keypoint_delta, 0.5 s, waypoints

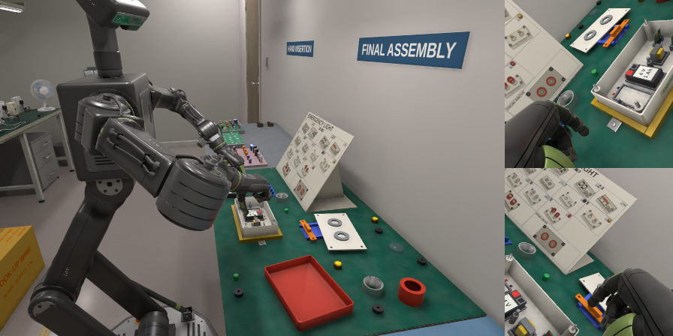R 9 438 815, 18 95 24, 81 -29 51, 44, tips 15 6 124, 15 87 125, 6 44 74, -10 40 66, -21 39 59. L -79 490 1092, -1 100 -8, -96 2 28, 50, tips 15 -2 124, 16 -91 125, 6 -44 74, -10 -40 66, -22 -39 60. Base. Camera 564, 0 37 93, 100 1 0

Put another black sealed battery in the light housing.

R500500500496501498504499502t500499500i500500500m500500500r500500500l500500499 L477529515498500498503503541t500500500i500500500m500500500r500500500l500500500 B500500500
